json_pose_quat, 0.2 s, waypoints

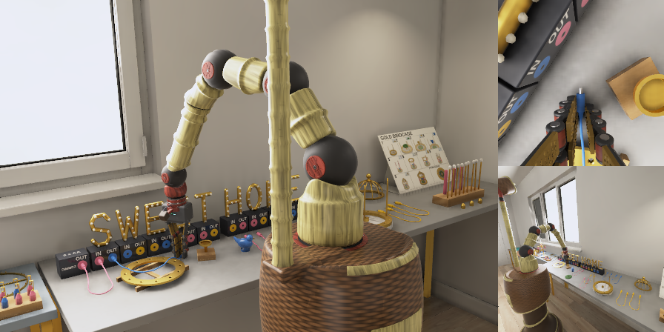R 624 141 20, 3 -4 -100, -81 -59 0, 10. Base. Camera -811 771 671, 82 -52 -22, -54 -84 -3
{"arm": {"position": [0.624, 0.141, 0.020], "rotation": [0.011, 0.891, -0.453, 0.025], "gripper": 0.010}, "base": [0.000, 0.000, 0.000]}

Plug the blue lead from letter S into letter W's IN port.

{"arm": {"position": [0.624, 0.140, 0.019], "rotation": [0.012, 0.891, -0.453, 0.024], "gripper": 0.000}}
